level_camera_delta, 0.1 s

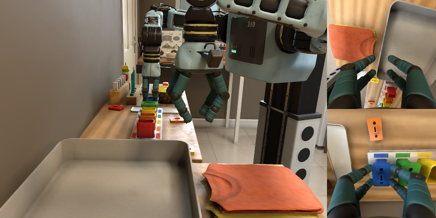R -43 272 1021, -2 100 -1, -1 -1 -100, 32, tips 19 -25 130, 19 24 130, -19 24 130, -19 -24 130. L 65 166 525, 0 100 0, -98 0 -18, 25, tips 19 21 131, 19 -21 131, -19 -20 131, -19 21 131. Base. Camera 367, 0 29 96, 100 -1 0

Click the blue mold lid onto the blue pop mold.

R500499500500500499486t500517495i500472488m500472489r500528489 L498501500500500500501t500499500i500500500m500500500r500499499 B500500500
